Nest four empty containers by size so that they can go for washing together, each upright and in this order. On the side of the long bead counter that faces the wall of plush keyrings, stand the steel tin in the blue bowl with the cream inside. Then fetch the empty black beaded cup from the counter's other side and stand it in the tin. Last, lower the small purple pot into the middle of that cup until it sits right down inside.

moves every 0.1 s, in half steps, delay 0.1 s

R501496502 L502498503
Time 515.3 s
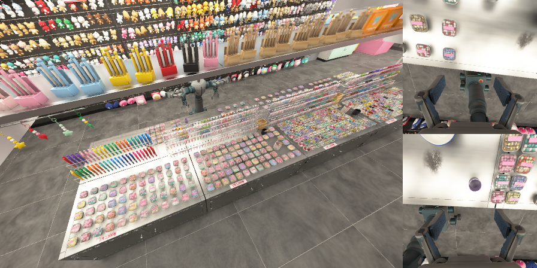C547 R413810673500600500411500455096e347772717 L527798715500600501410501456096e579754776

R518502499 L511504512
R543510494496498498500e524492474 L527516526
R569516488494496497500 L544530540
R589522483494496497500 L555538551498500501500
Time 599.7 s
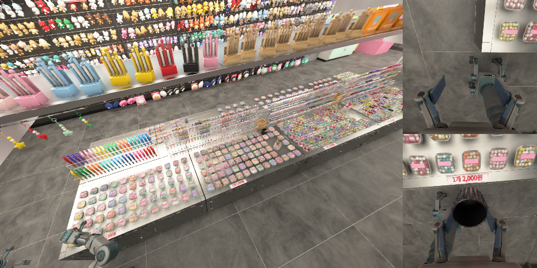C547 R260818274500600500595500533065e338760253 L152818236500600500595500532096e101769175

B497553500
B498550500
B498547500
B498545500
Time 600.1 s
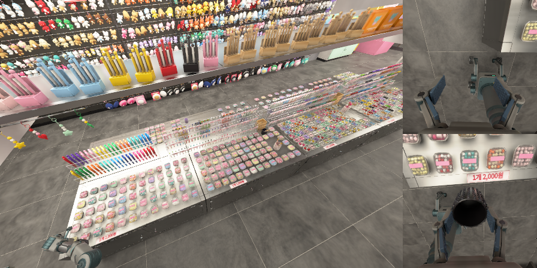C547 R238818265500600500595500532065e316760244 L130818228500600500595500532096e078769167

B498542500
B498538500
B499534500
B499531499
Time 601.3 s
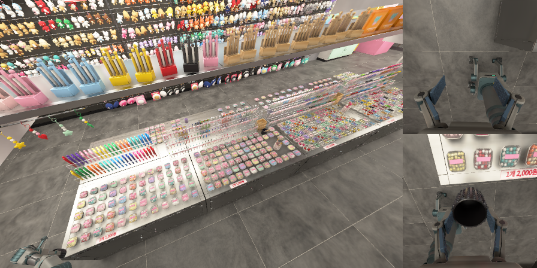C547 R203818252500600500595500532065e282760230 L095818214500600500595500532096e044769154

hold
hold
B500501499
B501504498
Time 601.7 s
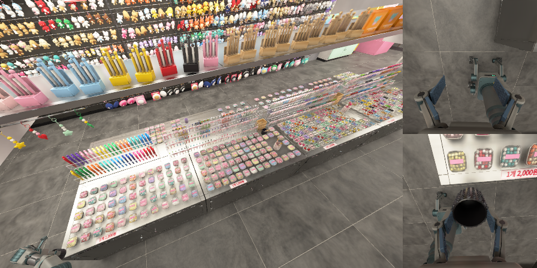C547 R203818252500600500595500532065e281760230 L095818215500600500595500532096e043769154

B502508496
B503511493
B504514491
B505517489
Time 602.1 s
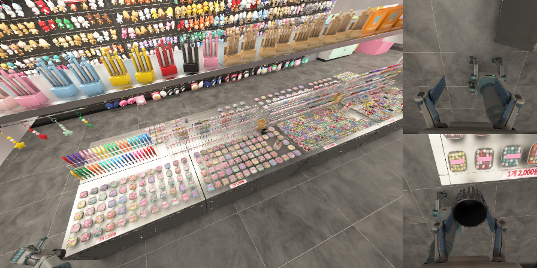C547 R202819251500600500595500531065e279760229 L094818216500600500595500530096e041769155

B505520487
B506523485
B507526483
B509530481
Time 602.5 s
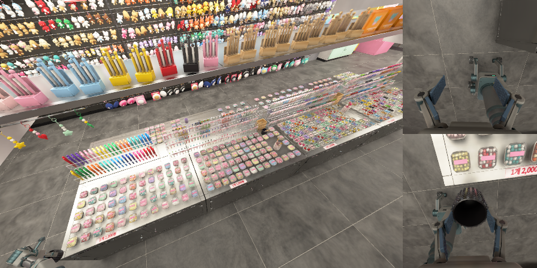C547 R198818250500600500596500527065e274759225 L088818218500600500596500527096e033769160

B510533479
B510535477
B511538475
B512541473
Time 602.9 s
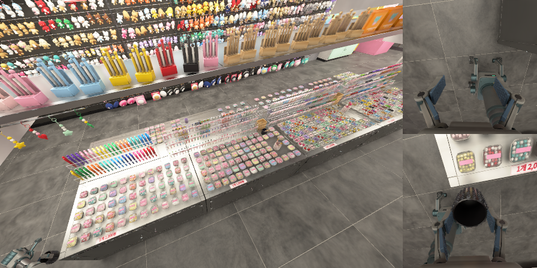C547 R191819249500600500598500521065e265759218 L079818224500600500598500520096e020769169

B513544471
B513546470
B514549469
B515551467
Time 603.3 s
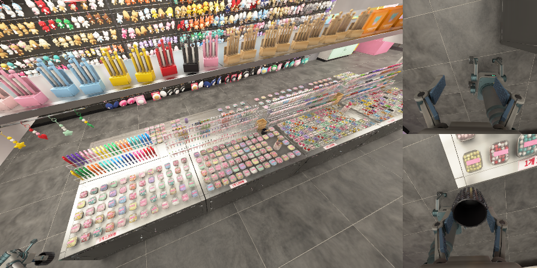C547 R181819247500600500599500512065e253759210 L068818232500600500599500512096e005769183

B516553465
B517555464
B517558462
B518559461
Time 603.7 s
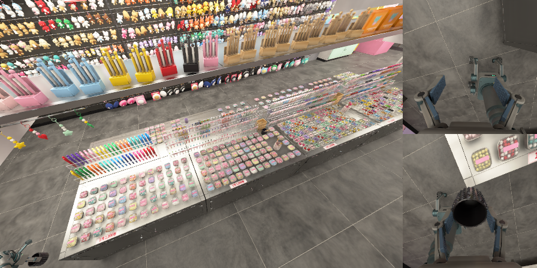C547 R170818246500600500600500502065e237759202 L056818244500600500600500501096e000769202

B519561460
B519563459
B519565458
B520566458
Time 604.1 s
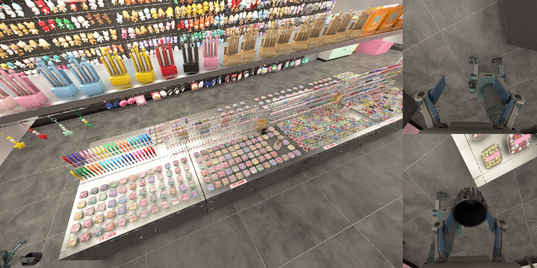C547 R156819247500600500599500489065e218760195 L043818259500600500599500489096e000769225

B521567457
B521567456
B521568455
B521570454
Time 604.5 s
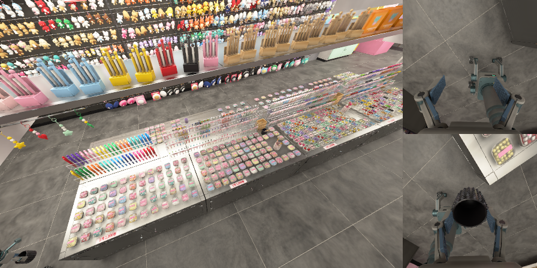C547 R141818250500600500597500476065e195760190 L031818277500600500597500475096e000769253

B522571454
B522571454
B522571453
B522571453
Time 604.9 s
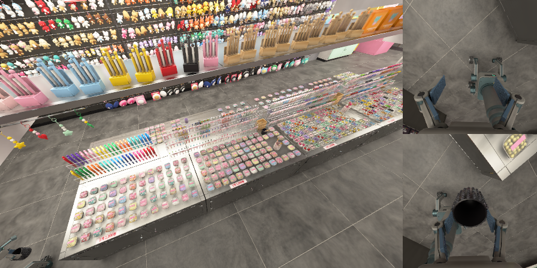C547 R127818255500600500593500463065e172760187 L021818297500600500592500462096e000769285

B523572453
B522572453
B522571454
B522571454
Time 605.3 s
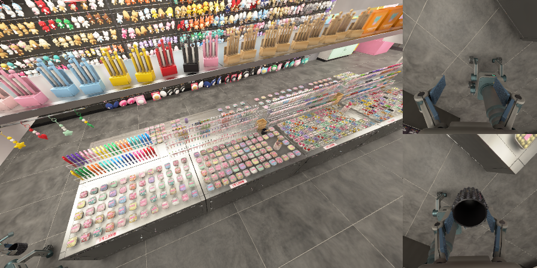C547 R113819262500600500586500449065e147760189 L014818319500600500586500449096e000769319

B522570454
B521570454
B521569455
B521568456
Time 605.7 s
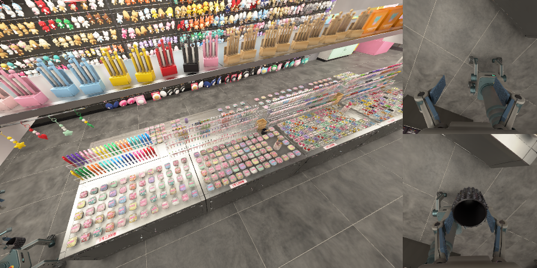C547 R100818271500600500578500438065e124760193 L010818342500600500578500437096e000769353

B521566457
B520565457
B520564458
B519563459
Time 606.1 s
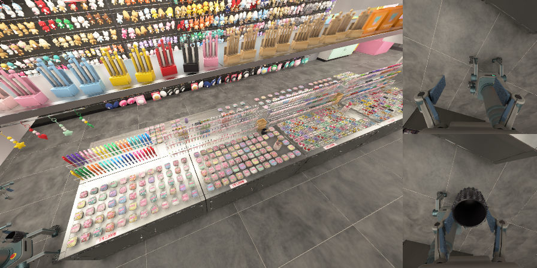C547 R089818281500600500569500428065e102760201 L010818363500600500568500427096e000769385

B518561461
B518559462
B517557463
B516555464
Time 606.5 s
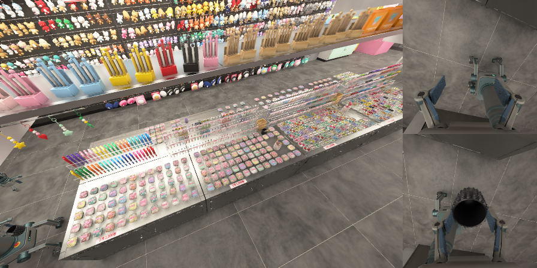C547 R080818292500600500560500420065e083760211 L012818383500600500559500419096e000769414

B516553465
B515551467
B514548469
B514545470
